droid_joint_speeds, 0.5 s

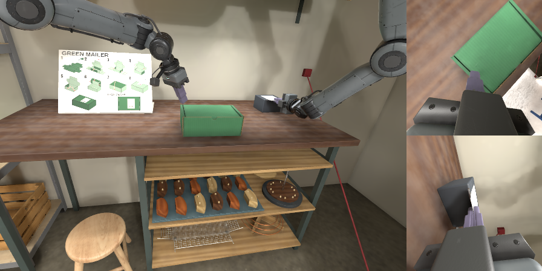R joints -7 30 -30 67 30 23 -50, 498 -363 79, 99 6 -10, 10 1 100, 0. L joints -6 48 -34 122 -47 -43 47, 306 153 129, 26 -36 -90, -82 -57 -1, 0. Torso joints 617. Base. Camera -452 206 336, 89 -17 -43, -16 -99 6

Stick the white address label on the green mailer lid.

[-0.36, 0.24, 0.03, 0.68, 0.12, -0.30, -0.08, 1.00, 0.00, 0.00, 0.00, 0.00, 0.00, 0.00, 0.00, 1.00, 0.000, 0.000, 0.000, 0.000]
